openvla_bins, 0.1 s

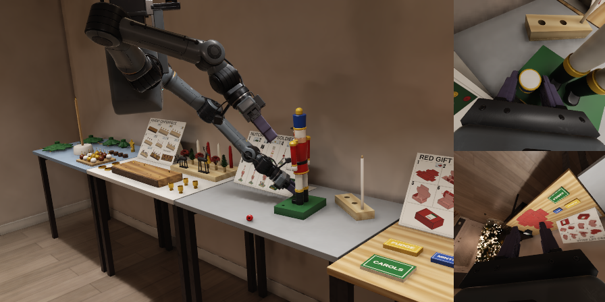R 123 -41 1256, 63 78 -7, 8 2 100, 41. L 336 191 2078, 80 60 0, -18 24 -95, 47. Base. Camera 1532, -7 -97 -23

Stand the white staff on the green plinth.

128 130 127 128 122 129 111 121 123 128 128 128 128 126 128 128 128
